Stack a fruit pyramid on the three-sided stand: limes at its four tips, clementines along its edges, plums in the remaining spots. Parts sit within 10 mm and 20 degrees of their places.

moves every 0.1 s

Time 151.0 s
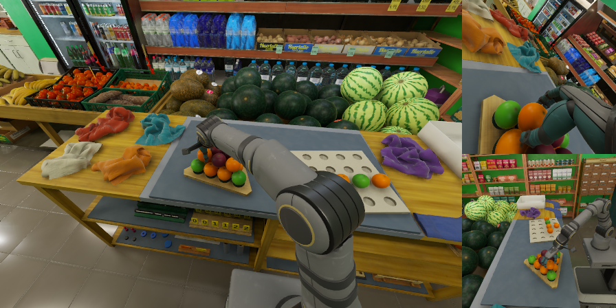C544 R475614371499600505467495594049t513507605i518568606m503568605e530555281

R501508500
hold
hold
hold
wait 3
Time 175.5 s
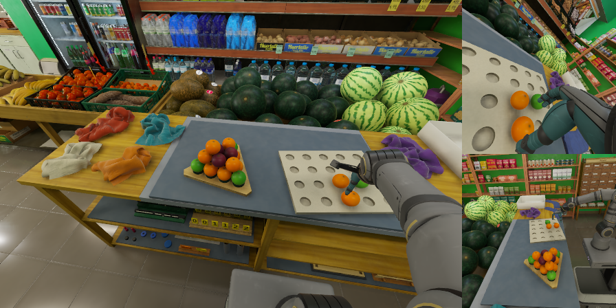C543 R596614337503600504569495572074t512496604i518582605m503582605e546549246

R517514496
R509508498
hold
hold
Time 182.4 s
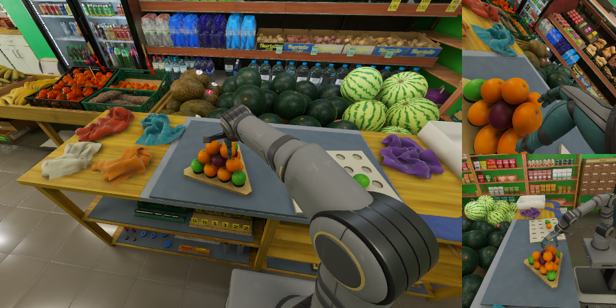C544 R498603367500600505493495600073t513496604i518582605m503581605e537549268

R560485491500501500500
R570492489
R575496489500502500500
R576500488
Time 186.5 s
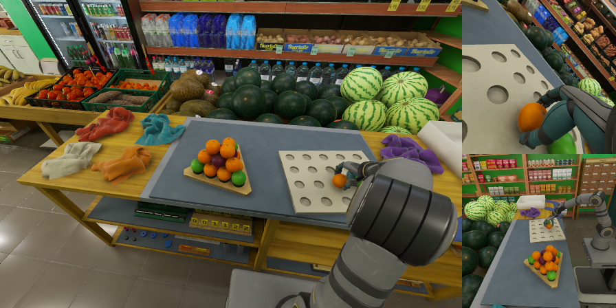C543 R601632355500600506501494600052t513506605i518570605m504570605e551553279

Rt500502500i500498500m499500500
Rt500507500i500495500m500499500
Rt500511500i500492500m500497500
Rt500511499m500496499
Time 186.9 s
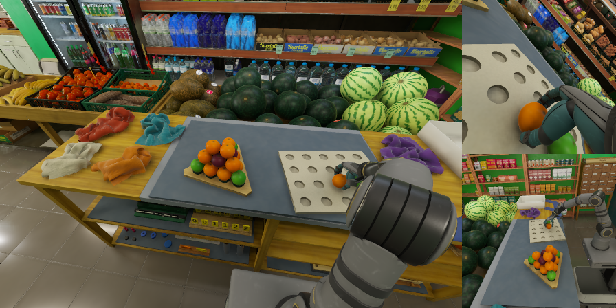C543 R601632355500600506501494600050t513507605i518570605m503570605e551553279

Rt501511499i500491499m500495499
R499496500
R497488501
R489479503500498500500
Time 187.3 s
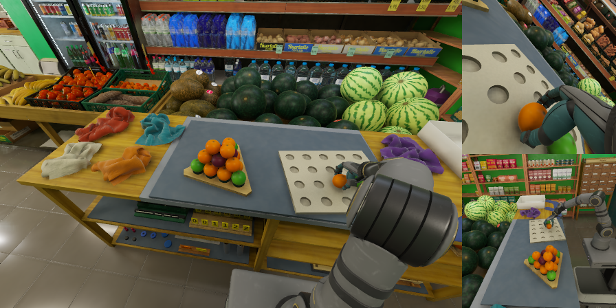C543 R600631355500600505501495600049t513507604i518568605m503568605e550553278

R476470507500495500500
R461465511499492500500
R448462514500488501500
R439462517500484500500
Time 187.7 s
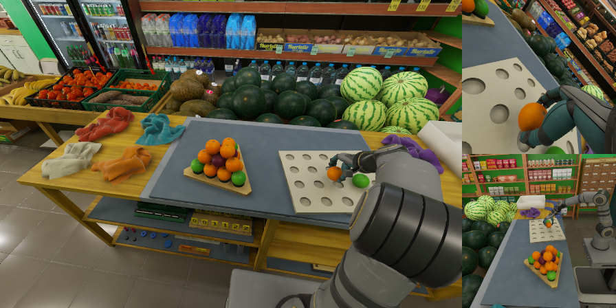C543 R591622357500600505495495600049t513507604i518568605m503568605e548551273

R433464518500482500500
R430466519500480500500
R428468519500478500500
R427470520500477501500
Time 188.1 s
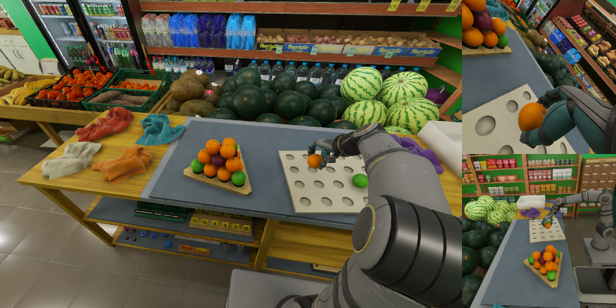C543 R574613362499600505478495597049t513507604i518568605m503568605e546550268

R427472520500476501500
R427474520500476501500
R426475520500475500500
R425477520500475500500
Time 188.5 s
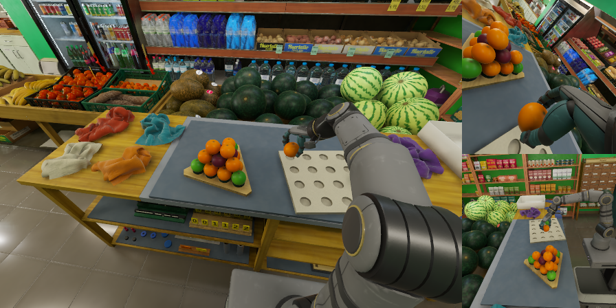C543 R549603369498600504452495588049t513507604i518568605m503568605e543550271

R424479520500476500500
R424482520500476501500
R424484520500477501500
R424487520500478501500e480516534
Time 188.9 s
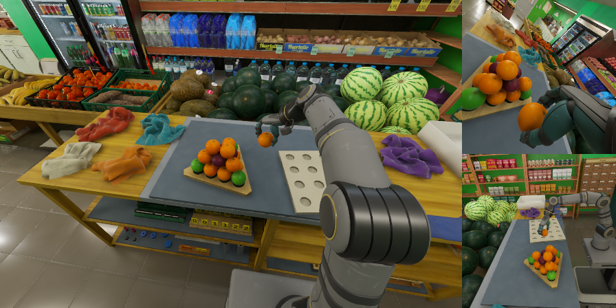C543 R526598375497600504432495573049t513507604i518568605m503568605e540553278

R423491521500479501500
R425498520500481500500
R431506518500484500500
R444516514500488501500
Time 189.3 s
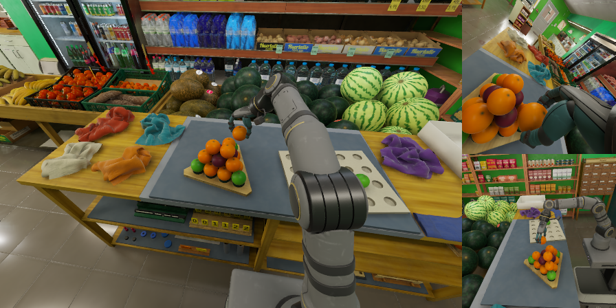C543 R504596381497600502418496558049t513507604i518568605m503568605e533559289

R461524510501492501500
R476527506501495501500
R488525503
R496519501
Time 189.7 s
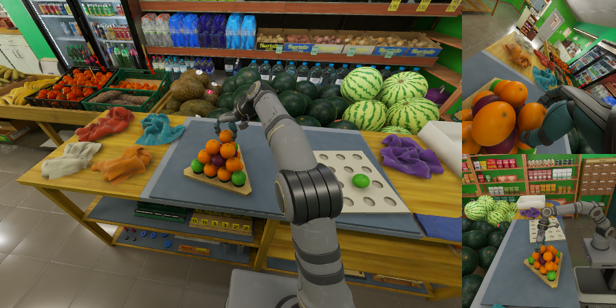C544 R495602381496600503415495552049t513507604i518568605m503568605e531562292

hold
hold
hold
hold
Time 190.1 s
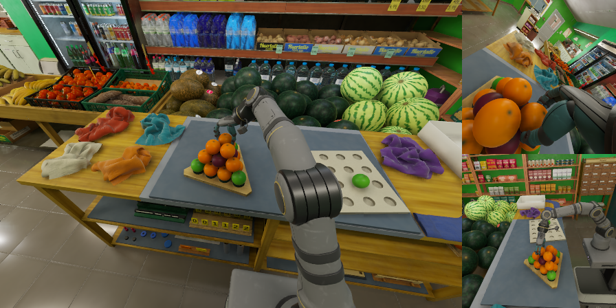C543 R493606383496600503414495551049t513507604i518568605m503568605e530563294

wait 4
R501498500
hold
hold
hold
R501502500t500509500i499495500m501498500
R502503499t500503500i500498500m500499500
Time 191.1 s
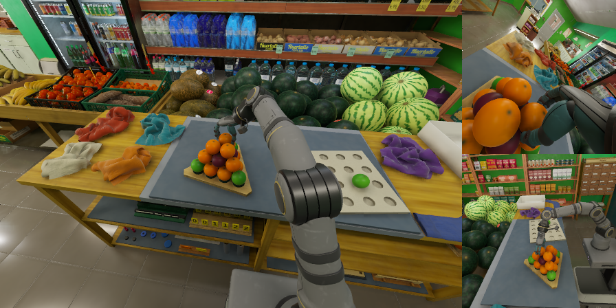C543 R493606383496600503414495551049t513507604i518569605m504569605e530563294

Rt500499500i500501500m500501500
Rt500499500i500501500
R501500500t500498500i500502500m500502500
Rt500498500i500502500m500502500
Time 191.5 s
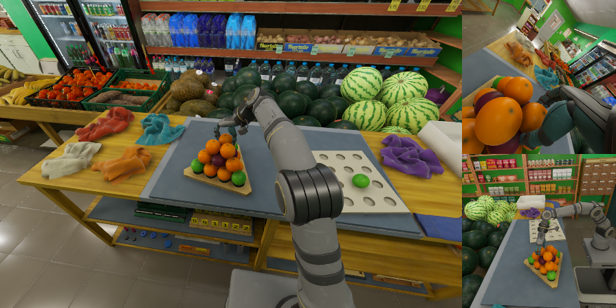C543 R493607383495600503414495551054t513505604i518571605m503570605e530562293

R501494500t500495500i500507500m500507500
R503488499t500490500i500511500m500511500
R510477497500501500500t500493500
R520468495500503500500
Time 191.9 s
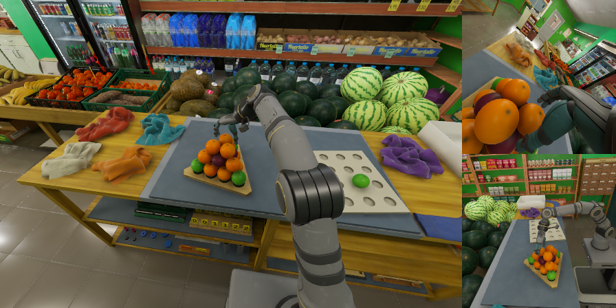C543 R494603383496600503415495552072t513496604i518581605m503581605e530562293

R537467491500507500500m500502500
R554470487500510500500
R567479484499513500500
R573486482499515500500
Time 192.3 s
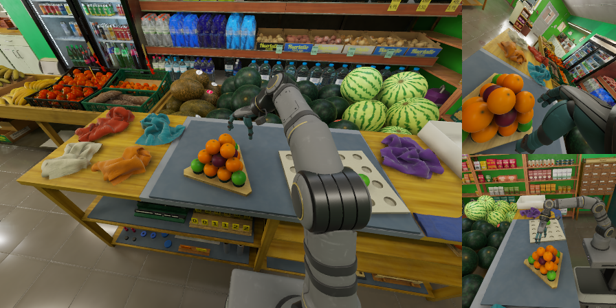C543 R507595380496600503419495558073t513496604i518582605m503582605e535558288

R576493482499517500500
R577498481500518500500
R577502481500519500500
R577505481500519500500
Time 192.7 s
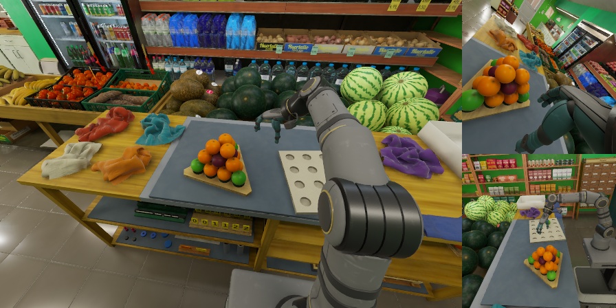C543 R532594374496600504433494574073t513496604i518582605m503582605e540553279

R577507482500520500500
R577509482500520500500
R577510482500521499500
R576511482499521499500
